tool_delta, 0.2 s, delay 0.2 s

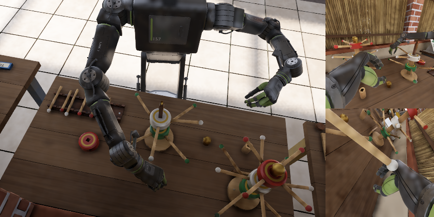R 6 938 243, -3 98 -20, 99 0 -16, 30, tips 15 24 124, 24 69 125, 6 69 125, -10 40 66, -22 39 59. L 393 811 552, -73 68 -10, 23 38 89, 30, tips 15 -24 125, 24 -69 126, 6 -69 125, -10 -40 66, -21 -39 60. Base. Camera 1073, 4 85 52, 100 -5 0

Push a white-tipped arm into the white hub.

R504500498500500500499t500500500i500500500m500500500r500500499l500500500 L500500500500500500499t500500500i500500500m500500500r499500500l500501499 B500500500
